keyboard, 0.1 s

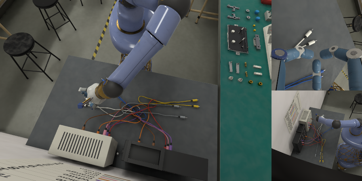R -210 699 265, -56 81 17, -13 -29 95, 15, tips 0 -16 133, 14 8 132, -13 7 132. Base. Camera 809, 2 92 39, 100 -2 0

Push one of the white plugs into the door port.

> a5 f13 w4 e2 l1 x1
